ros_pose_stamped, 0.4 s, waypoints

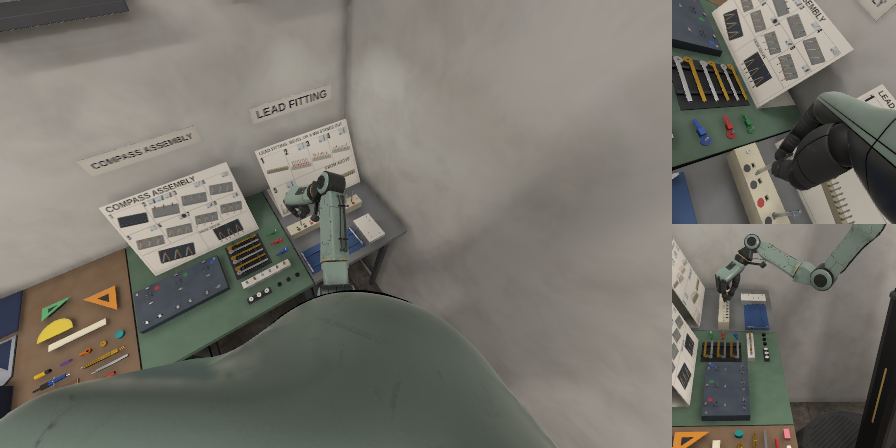R 598 292 931, 8 5 -100, 14 99 6, 0, tips 19 46 148, 22 65 150, 8 54 76, -13 52 67. Base. Head 14 56. Camera 99 18 1689, 54 14 -83, 25 -97 0
pose: {position: {x: 0.5985, y: 0.2916, z: 0.9311}, orientation: {x: 0.073, y: 0.996, z: 0.030, w: 0.040}}
gripper: {position: 0.0000}
thumb: {thumb_x: 0.0191, thumb_y: 0.0462, thumb_z: 0.1481}
index: {index_x: 0.0220, index_y: 0.0648, index_z: 0.1502}
middle: {middle_x: 0.0082, middle_y: 0.0537, middle_z: 0.0759}
ring: {ring_x: -0.0134, ring_y: 0.0517, ring_z: 0.0669}
base: {forward: 0.0000, left: 0.0000, turn_left: 0.000}
head: {pan: 0.250, tilt: 0.980}

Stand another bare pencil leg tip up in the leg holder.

pose: {position: {x: 0.6025, y: 0.2824, z: 0.9298}, orientation: {x: 0.320, y: 0.946, z: 0.019, w: 0.048}}
gripper: {position: 0.0003}
thumb: {thumb_x: 0.0211, thumb_y: 0.0564, thumb_z: 0.1448}
index: {index_x: 0.0240, index_y: 0.0553, index_z: 0.1471}
middle: {middle_x: 0.0082, middle_y: 0.0528, middle_z: 0.0764}
ring: {ring_x: -0.0133, ring_y: 0.0508, ring_z: 0.0675}
base: {forward: 0.0003, left: 0.0000, turn_left: 0.000}
